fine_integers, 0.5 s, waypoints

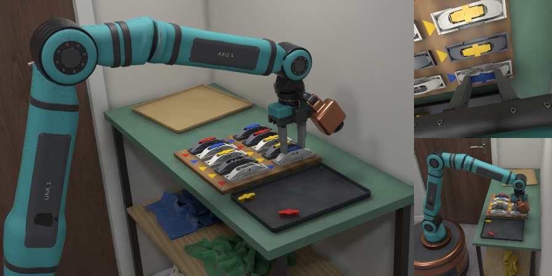R 768 -8 50, -1 0 -100, 100 5 -1, 43. Camera -30 -1305 761, 36 84 -40, 90 -43 -9
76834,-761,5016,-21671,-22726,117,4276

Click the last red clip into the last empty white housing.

76670,-924,5342,-21666,-22721,-38,5276
